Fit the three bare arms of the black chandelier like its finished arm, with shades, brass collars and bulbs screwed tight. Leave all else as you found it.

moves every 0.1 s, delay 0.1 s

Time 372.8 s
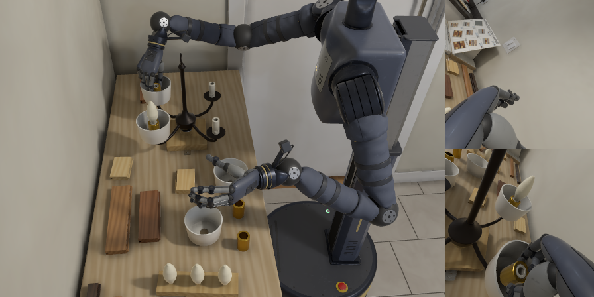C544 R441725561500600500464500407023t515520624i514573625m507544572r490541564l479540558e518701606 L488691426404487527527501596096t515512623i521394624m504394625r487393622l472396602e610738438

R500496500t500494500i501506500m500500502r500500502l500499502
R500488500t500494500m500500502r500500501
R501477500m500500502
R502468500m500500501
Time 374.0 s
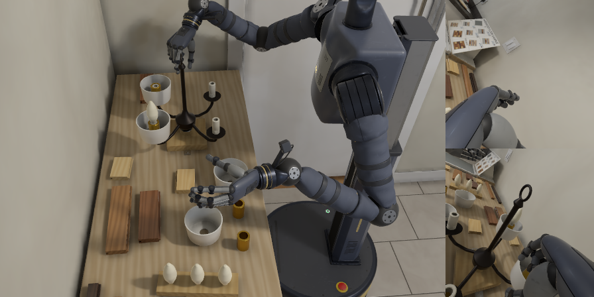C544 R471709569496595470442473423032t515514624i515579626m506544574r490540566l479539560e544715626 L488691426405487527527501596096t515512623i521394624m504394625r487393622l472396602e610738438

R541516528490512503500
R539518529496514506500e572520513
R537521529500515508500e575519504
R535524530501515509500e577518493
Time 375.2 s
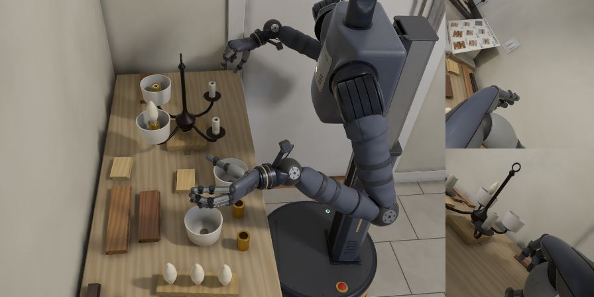C544 R507732603452585477424447463032t515514624i515579626m506544574r490540566l479539560e620731613 L488691426404487527527501596096t515512623i521394624m504394625r487393622l472396602e610738438

hold
hold
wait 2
Li501500500r500508501l500501501
Li502500500m501500500r500538496l502520507
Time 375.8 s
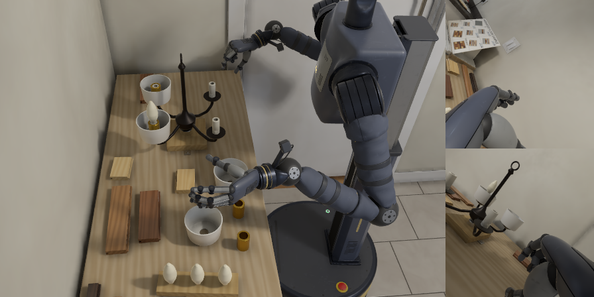C544 R507733604452585477423447464032t515514624i515579626m506544574r490540566l479539560e620731612 L488691426404487527527501596096t515512623i521394624m504394625r487393622l472396602e610738438

Lm502500500r502563471l505552498
Li502500500r502553450l507562471
Lr502526452l505541452
Lr501505473l502514462
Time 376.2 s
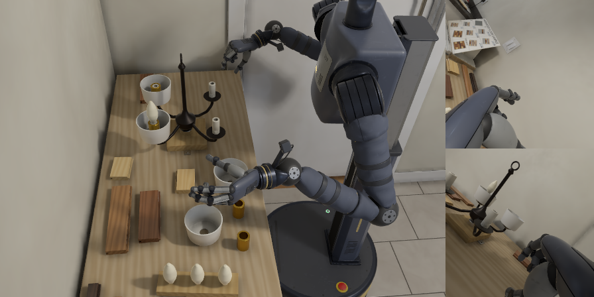C544 R507733604452585477423447464032t515514624i515579626m506544574r490540566l479539560e620731612 L488691426404487527527501596096t515512623i524395624m506394625r489459583l478457589e610738438

Ll500500483
hold
L500498500t500492501i500511501m500508500r500500498l501499498
L500496500t500488501i500515501m500512500
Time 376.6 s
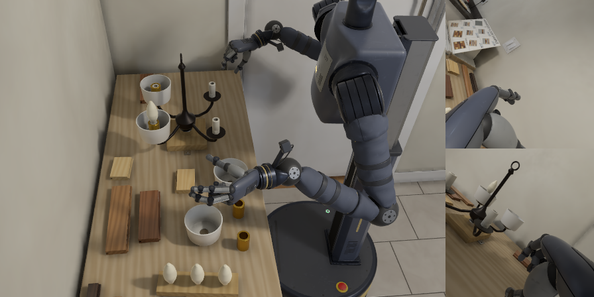C544 R507733604452585477423447464032t515514624i515579626m506544574r490540566l479539560e620731612 L488691426404487527527501596096t515512623i524395624m506394625r490460567l478462561e610738438

L500495500t500488501i500513500m500512500
Lt500488500i500511500m500512500l500500499
Lt500487500i500512500m500512500
Lt500487500i500512500m500512500
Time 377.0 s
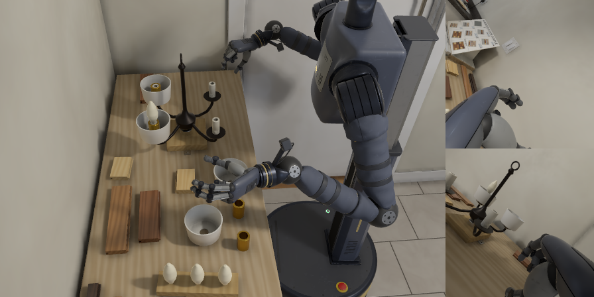C544 R507733604452585477423447464032t515514624i515579626m506544574r490540566l479539560e620731612 L488689426404487527527501596070t515496624i524413625m506410625r490460566l479461560e609738437

Lt500488500i500512500m500512500
Lt500489500i500507500m500512500
Lt500490500i500505500m501507500
Lt500498500i500504500m501505500
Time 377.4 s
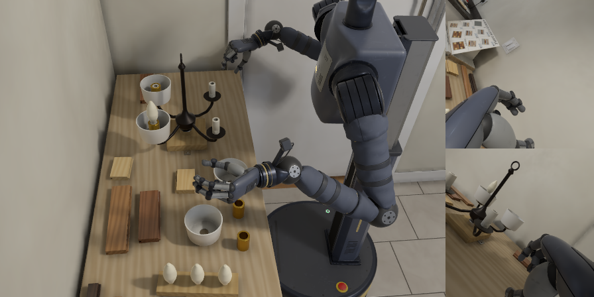C544 R507733604452585477423447464032t515514624i515579626m506544574r490540566l479539560e620731612 L488689426404487527527501596040t515481624i524427625m506425625r490460566l479461560e609738437

Lt500497500m500503500
Lt500497499m500503499
Lt500498500m500501500
L499502501499501499500t500496499i500502499m500503499r500499500
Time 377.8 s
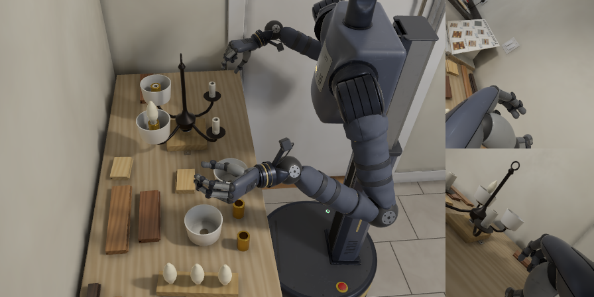C544 R507733604452585477423447464032t515514624i515579626m506544574r490540566l479539560e620731612 L488689426404487527527501596032t515477624i524430625m506429625r490460566l479461560e609738437

L498504502497501497500t500500501i500499500m500500501e500499497
L497506503496502495500i500499500e499500497
L497508505494503494500e500499496
R500500500 L496510507493503493500t500501500e501498495
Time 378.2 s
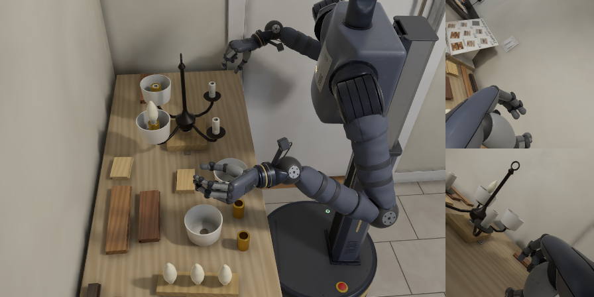C544 R507733604452585477423447464032t515514624i515579626m506544574r490540566l479539560e620731612 L487692427405493529529504596032t515476625i524430625m506430626r490460566l479461560e609737435

L496512508492504491500e500497494
L496514509490506490500e500496492
L496516510488507490500e501496491
L497517512487508489500e501496491
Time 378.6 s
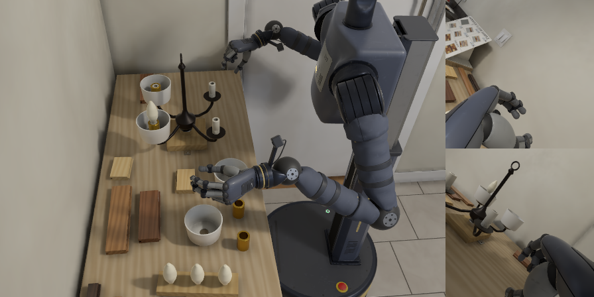C544 R507733604452585477423447464032t515514624i515579626m506544574r490540566l479539560e620731612 L486698431407511536537512592032t515477625i524430625m506430626r490460566l479461560e609736432

L498518514486510489500e500495490
L499519515485512489500e500494489
L501520516483513488500e500494488
L503520518482515489500e500493488
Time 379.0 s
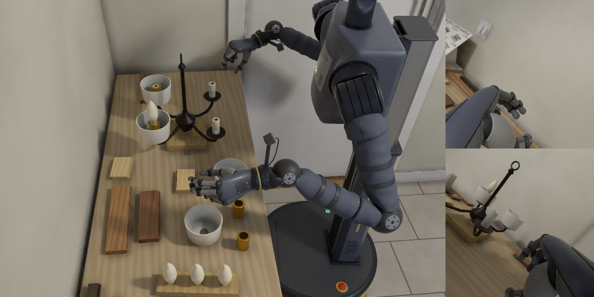C544 R507733604452585477423447464032t515514624i515579626m506544574r490540566l479539560e620731612 L485707438418535545554524581033t515477625i524430625m506430626r490460566l479461560e609734428

L504520519482517490500e500493487
L506519519482518491500e499493487
L508518520481520493500e499493487
L511517520481522495500e500492487
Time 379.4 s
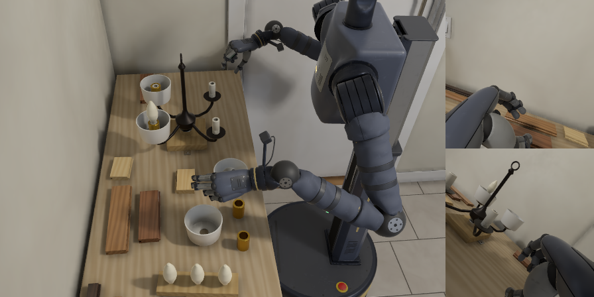C544 R507733604452585477423447464032t515514624i515579626m506544574r490540566l479539560e620731612 L488717447437559551576533556033t515477625i524430625m506430626r490460566l479461560e609731423

L513515519482522496500e499492487
L514514519482523497500e499492487
L514512519483524500500e498491488
L515509517485524502500e499491488
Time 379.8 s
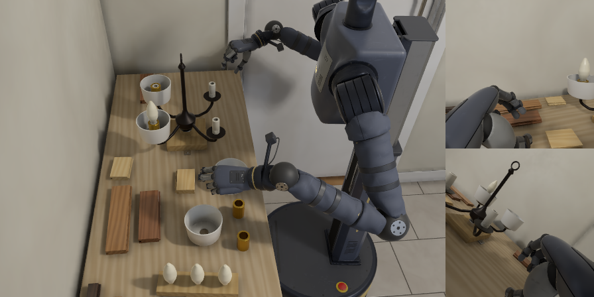C544 R507733604452585477423447464032t515514624i515579626m506544574r490540566l479539560e620731612 L494724455459576549591539516033t515477625i524430625m506430626r490460566l479461560e609728418

L516507516486524503500e498492489
L516505515487524504500e498492489
L516504514489523506500e498492490
L515502512491522507500e499493490
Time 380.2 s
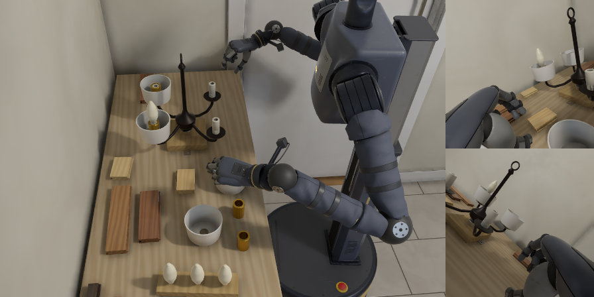C544 R507733604452585477423447464032t515514624i515579626m506544574r490540566l479539560e620731612 L502728462471585545587543475033t515477625i524430625m506430626r490460566l479461560e608724413

L514500511492520508500e498493491
L513499510493519508500e498493492
L512499509495518508500
L510498507496515508500
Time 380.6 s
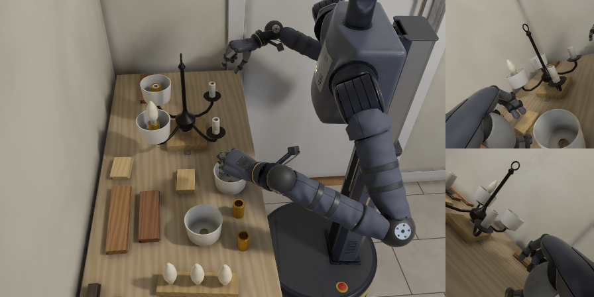C544 R507733604452585477423447464032t515514624i515579626m506544574r490540566l479539560e620731612 L508728467475587543569547445033t515477625i524430625m506430626r490460566l479461560e608721410

L509497506497513507500
L508496505498512507500
L507497504499510506500e499496495
L505498503499507505500e499496495
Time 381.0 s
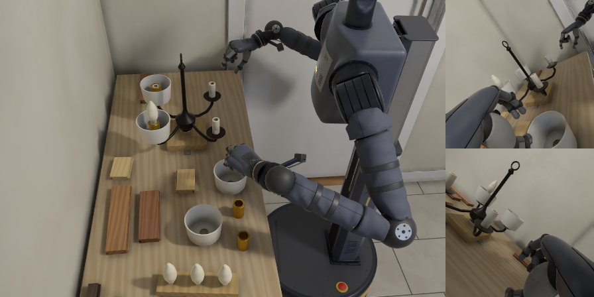C544 R507733604452585477423447464032t515514624i515579626m506544574r490540566l479539560e620731612 L512727470473586544551552431033t515477625i524430625m506430626r490460566l479461560e607720408

L503498503499505503500e499498496
L502498502500503502500
hold
hold
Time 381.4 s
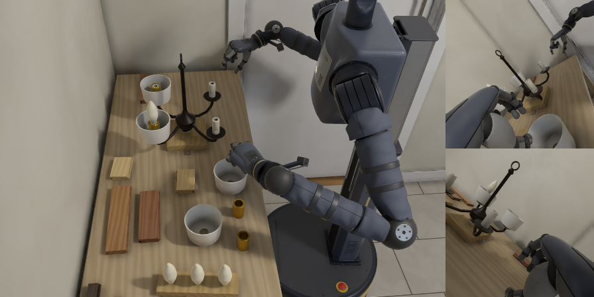C544 R507733604452585477423447464032t515514624i515579626m506544574r490540566l479539560e620731612 L513726471472585545544553428033t515477625i524430625m506430626r490460566l479461560e607719407

L500502500t500498500m500502500
L500508500t500496499i500501500m500502499
L500516500t501490498i499504499m500505498r500500499l500500499
L500522500t500497499i500501500m500502499r500500501l501500500
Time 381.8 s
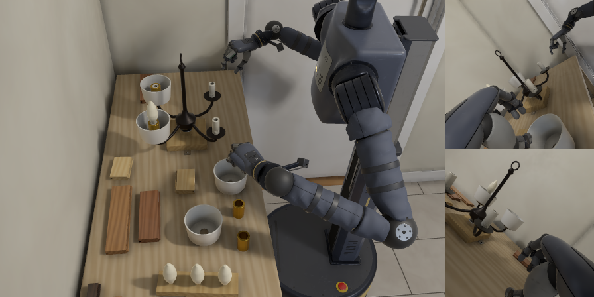C544 R507733604452585477423447464032t515514624i515579626m506544574r490540566l479539560e620731612 L513728471472585545544553428029t515474624i524430625m506431625r490460566l479461559e608720409

L500526500t500494499i500503500m500504499r500500499l500500499
L500529500t500504501i500501501m500499501r500500501l500500501
L500529500t500499500i500501500m500501500l500499500
L500528500t500504501m500498501l500500501
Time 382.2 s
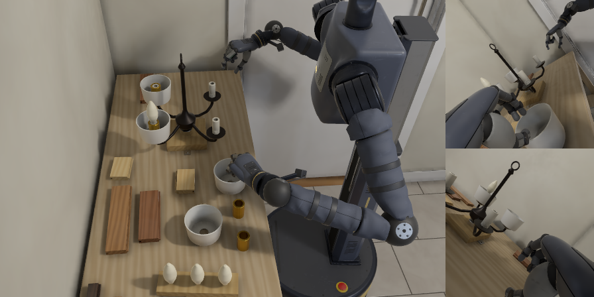C544 R507733604452585477423447464032t515514624i515579626m506544574r490540566l479539560e620731612 L513740471472585546544553428022t515471624i524433625m506434625r490460566l478461559e611723413

L499525500
L500519501
L500513501
L500508500
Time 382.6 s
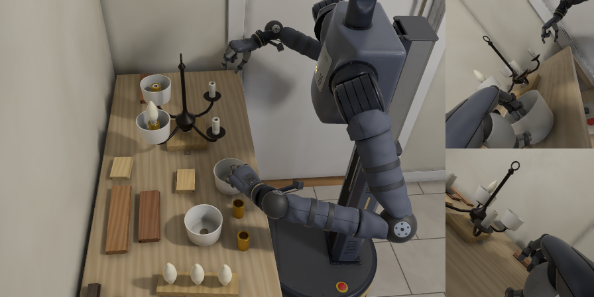C544 R507733604452585477423447464032t515514624i515579626m506544574r490540566l479539560e620731612 L513750471472585546544553428025t515473624i524433625m506433625r490460566l478461560e611726416

hold
hold
hold
Lt500495500i500504500m500505500
hold
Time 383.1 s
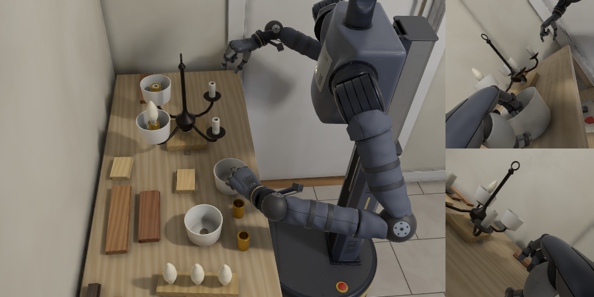C544 R507733604452585477423447464032t515514624i515579626m506544574r490540566l479539560e620731612 L513751471472585545544553428024t515473624i524434625m506434625r490460566l478461560e611726417

Lt500495500i500504500m500505500
Lt500496500i500504500m500505500
Lt500496500i500504500m500505500
Lt500496500i500504500m500505500
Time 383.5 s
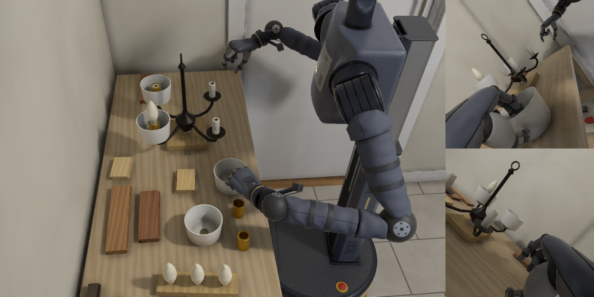C544 R507733604452585477423447464032t515514624i515579626m506544574r490540566l479539560e620731612 L513751471472585545544553428012t515467624i524439625m506441625r490460566l478461560e611726417

Lt500496500i500504500m500505500
Lt500496500i500504500m500505500
Lt500496500i500505500m500506500
Lt500501500i500505500m500501499
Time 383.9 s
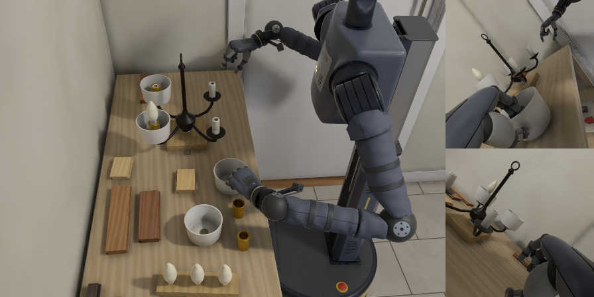C544 R507733604452585477423447464032t515514624i515579626m506544574r490540566l479539560e620731612 L513751471472585545544553428004t515463625i524444625m507445626r490460566l478461560e611726417

Li500505500
Lt500493498i499502499m499505498r500500499l501500499
Lt501486496i499504498m499507498r500500497l501500497
Lt501486496
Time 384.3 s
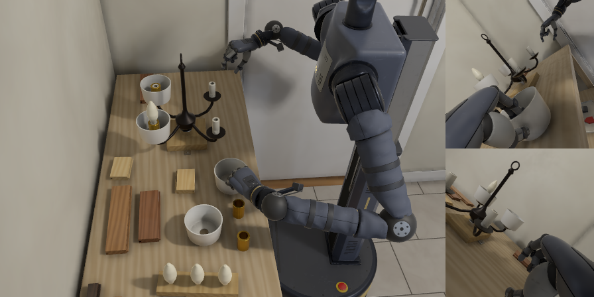C544 R507733604452585477423447464032t515514624i515579626m506544574r490540566l479539560e620731612 L513751471472585545544553428002t515463624i524446625m506446626r490460565l479461559e611726417

Li499504498m500507496r500500497l501500497
Lm500508496r500500497l501500497
L500495500
L500487500t501488496r500500497l500500498
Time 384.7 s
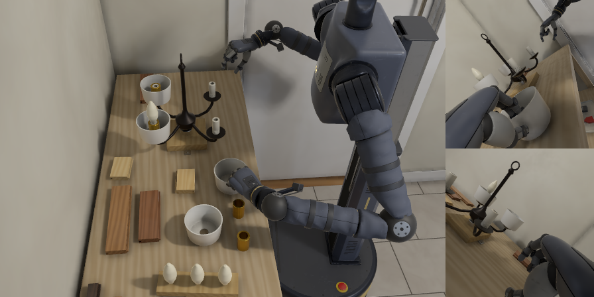C544 R507733604452585477423447464032t515514624i515579626m506544574r490540566l479539560e620731612 L513751471473585545544553428001t515462624i524446625m507446626r490460561l479461555e611726416

L500477500r500500497l500500498
L500467501t501487495m498508496l500500498
L500459505500504500500t501485495i499505498m498509496r500499498l500499498
L499454509500509500500t501484494i499506498m498510495r500499498
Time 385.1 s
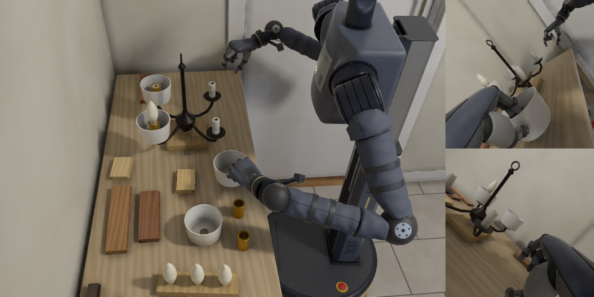C544 R507733604452585477423447464032t515514624i515579626m506544574r490540566l479539560e620731612 L513737472474585546543553426001t515462624i524445625m506447626r490460558l479461553e608722411

L499451513501512500500l500499499
L499449516501514501500m500509495r499499499l500499499
L499449518501515501500
L499449519501516500500
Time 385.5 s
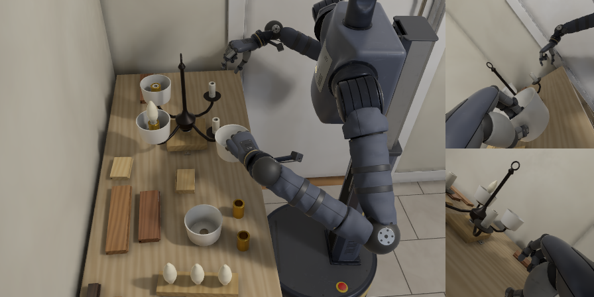C544 R507733604452585477423447464032t515514624i515579626m506544574r490540566l479539560e620731612 L513715479483585550527553419000t515462624i524446625m507447626r490459557l478459551e589717401

L497452522501515500500r500498499l500499499
L494459528501514500500
L492467534501512500500e437499516
L489476542501505500500e443505526
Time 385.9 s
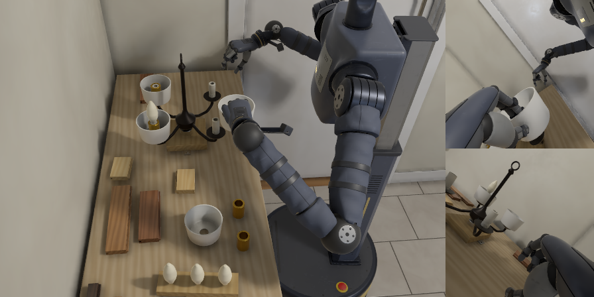C544 R507733603452585477423447464032t515514624i515579626m506544574r490540566l479539560e620731612 L511697491495585552509552415000t515462624i524446625m507447625r490457556l478458551e562712401

L486485549501499500500e450507531
L485493552
L484498552501497501500
L484500552
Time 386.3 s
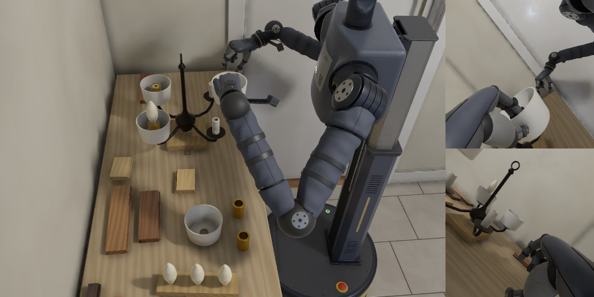C544 R507733604452585477423447464032t515514624i515579626m506544574r490540566l479539560e620731612 L505694513494585552510552415000t515462624i524446625m507447626r490457556l478458551e541714416

L484501552502497501500
L484501552502497501500
L484503552501497501500
L484508550501497501500
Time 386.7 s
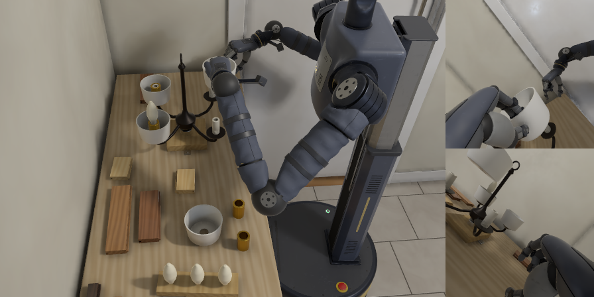C544 R507733604452585477423447464032t515514624i515579626m506544574r490540566l479539560e620731612 L497695536493585552513552416000t515462624i524446625m507447625r490457556l478458551e528716434

L486514545
L489521533
L493524521502501501500
L496522509
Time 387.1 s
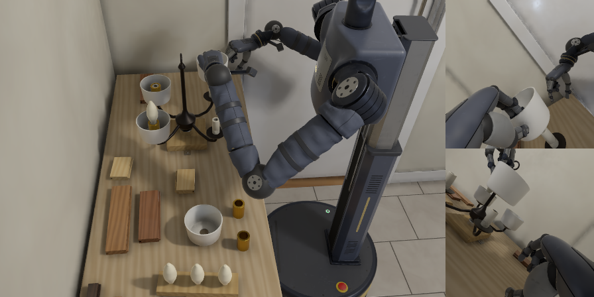C544 R506733604452585477423447464032t515514624i515579626m506544574r490540566l479539560e620731612 L492704551492585552513553416000t515462624i524446625m507447625r490457556l478458551e526719445

L499515503501501500500
L500507500
hold
hold
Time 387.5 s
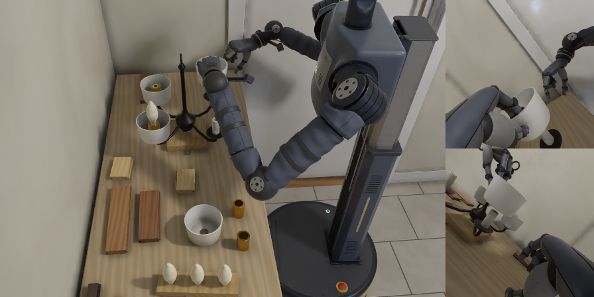C544 R507733604452585477423447464032t515514624i515579626m506544574r490540566l479539560e620731612 L492708552493585553512553416000t515462624i524446625m507447625r490457556l478458551e527721446

hold
L500500500
L501502500
L501504500
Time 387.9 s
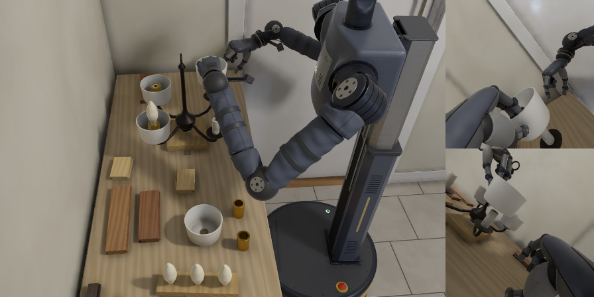C544 R507733604452585477423447464032t515514624i515579626m506544574r490540566l479539560e620731612 L492708552493585553512553416000t515462624i524446625m507447625r490457556l478458551e528721446

L501505500
L501505500m498510495
L501505500
L500505500
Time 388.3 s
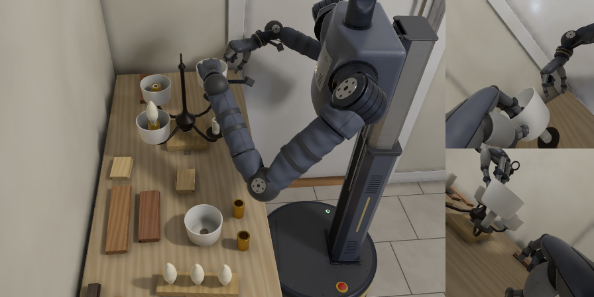C544 R507733604452585477423447464032t515514624i515579626m506544574r490540566l479539560e620731612 L492711552493585553512553416000t515462624i524446625m506447625r490457556l478458551e529722445

L500505499
L500504499
L500504500
L500505500
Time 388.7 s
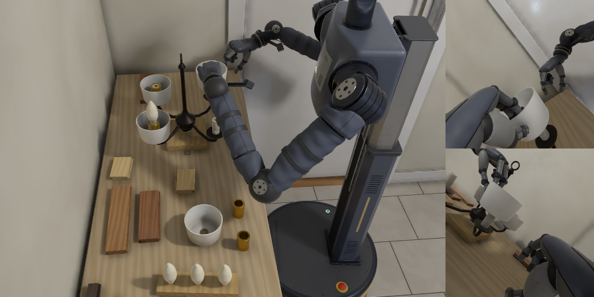C544 R507733604452585477423447464032t515514624i515579626m506544574r490540566l479539560e620731612 L492713552493585553512553416000t515462624i524446625m505447626r490457556l478458551e530723445

L501505500
L501505499
L500505499
L500505500
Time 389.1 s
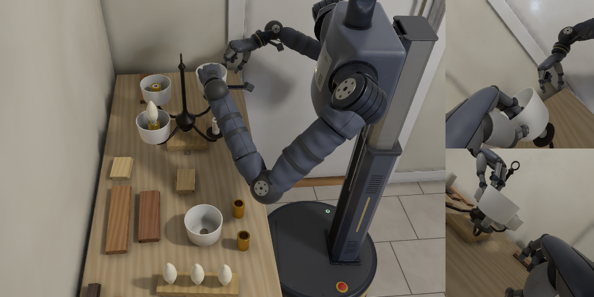C544 R507733604452585477423447464032t515514624i515579626m506544574r490540566l479539560e620731612 L492716552493585553512553416000t515462624i524446625m505447626r490457556l478458551e531724445

L500505500
L500505499
L500504499
L500504500
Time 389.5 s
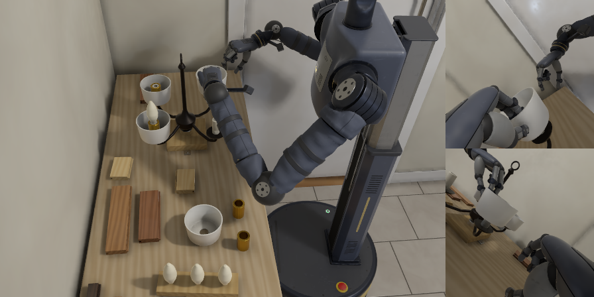C544 R507733604452585477423447464032t515514624i515579626m506544574r490540566l479539560e620731612 L492718552493585553512553416000t515462624i524446625m505447626r490457556l478458551e532725444

L500505500
L500505500
L500505499
L501504499t501485495m500510494
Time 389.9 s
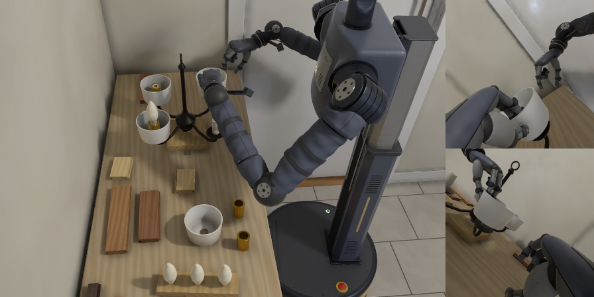C544 R507733604452585477423447464032t515514624i515579626m506544574r490540566l479539560e620731612 L492721552493585553512553416000t515462624i524446625m505447626r490457556l478458551e533725444

L501504500
L500505500
L500505500
L500505499
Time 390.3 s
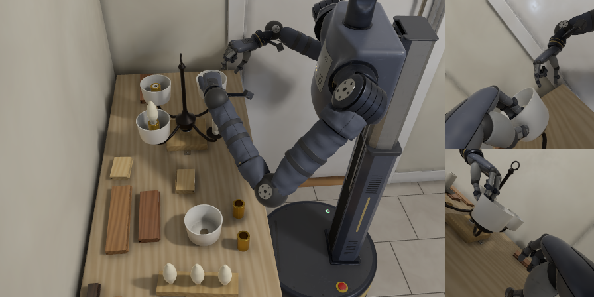C544 R507733604452585477423447464032t515514624i515579626m506544574r490540566l479539560e620731612 L492723552493585553512553416001t515462624i524446625m506448625r490457556l478458551e534726444

L500505499
L500505500
L500505500
L500504500
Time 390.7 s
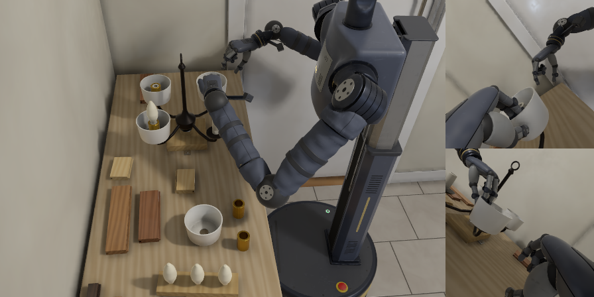C544 R507733604452585477423447464032t515514624i515579626m506544574r490540566l479539560e620731612 L492725552493584553512553416000t515462624i524446625m506448625r490457556l478458551e535727444

hold
L500499500
hold
hold
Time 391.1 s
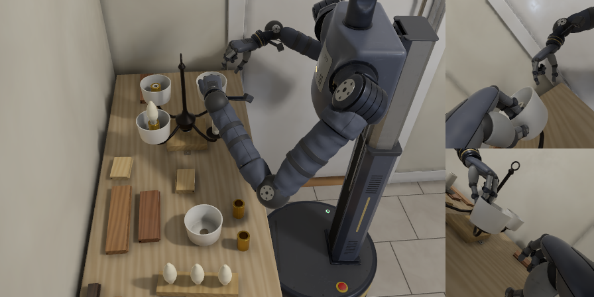C544 R507733604452585477423447464032t515514624i515579626m506544574r490540566l479539560e620731612 L492725552493585553512553416000t515462624i524446625m506448625r490457556l478458551e535727444

L500500500
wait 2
Lt500490496i499504498m500507496
Lt500497499i500501500m500502499
Lt500501500i500499500m500499500
Lt500502500i500498500m499498500
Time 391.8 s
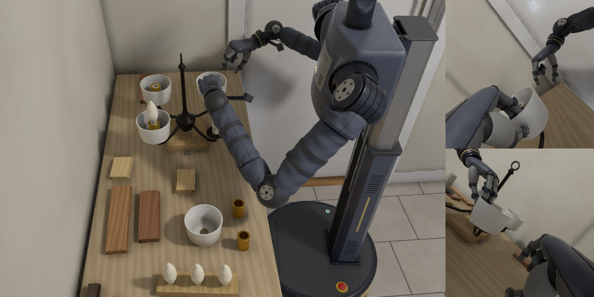C544 R507733604452585477423447464032t515514624i515579626m506544574r490540566l479539560e620731612 L492725552493585553512553416002t515463624i524445625m506446625r490457556l478458551e535727444

Lt500503500i500497500m500497500
Lt500505500i500496500m500495500
Lt500512500i500487500m500487499r500500503l500501501
Lt500511500i500488500m500486500r500501504l501502505
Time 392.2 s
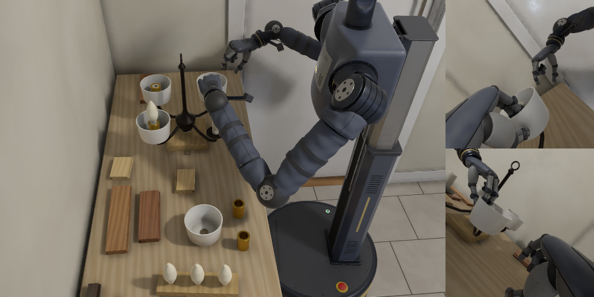C544 R507733604452585477423447464032t515514624i515579626m506544574r490540566l479539560e620731612 L492725552493585553512553416015t515469624i524439625m506440625r490457556l478458551e535727444

Lr500502507l501503505
Lr500501504l501501506
Li500499500m501499500r500500503
Lr500500502l500500503
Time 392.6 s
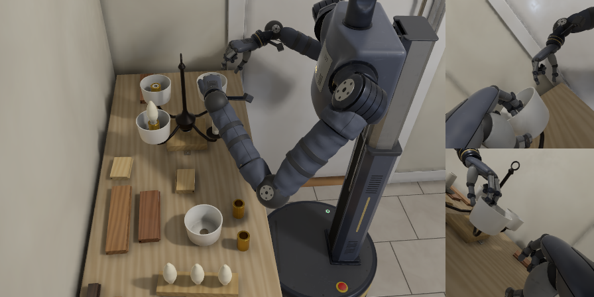C544 R507733604452585477423447464032t515514624i515579626m506544574r490540566l479539560e620731612 L492725552493585553512553416032t515477624i524430625m506429625r490458563l479461557e535727444

L500498500r500500502
L500492500
L500484499r500501501l500500501
L499476495r500501501
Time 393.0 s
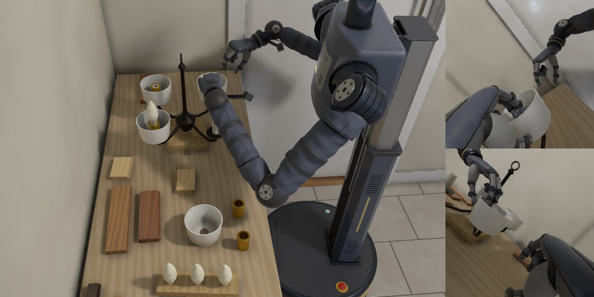C544 R507733604452585477423447464032t515514624i515579626m506544574r490540566l479539560e620731612 L492721552493584553512554416032t515477624i524430625m507429625r490459565l478461559e533726444

L497473486500499500500
L493483471500495500500r500501501
L490496457500492500500
L489502451500492500500
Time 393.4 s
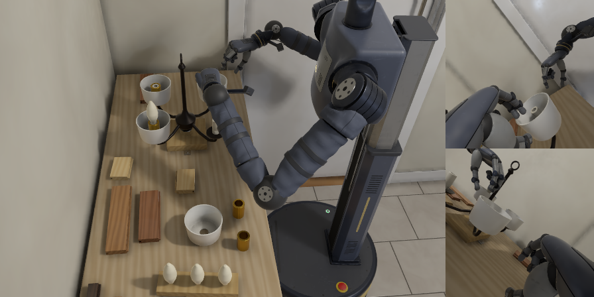C544 R507733604452585477423447464032t515514624i515579626m506544574r490540566l479539560e620731612 L489714540489585552518553417032t515477624i524430625m507429625r490460566l478461560e534723435

L488504450500493500500
L488505450500493500500
L489505451500492499500
L490505451499492499500
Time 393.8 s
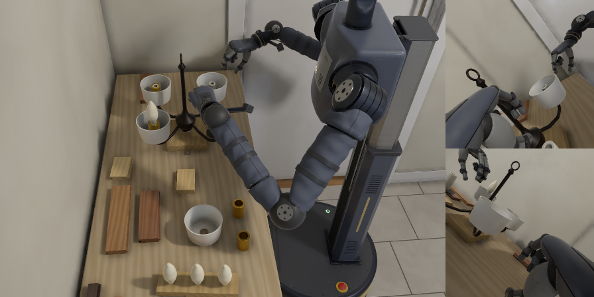C544 R507733604452585477423447464032t515514624i515579626m506544574r490540566l479539560e620731612 L484716518483584551528554420032t515477624i524430625m507429625r490460566l478461560e545720419

L491505450499492500500
L494505449500492500500
L497505449500493500500
L499505449500493500500e532487474
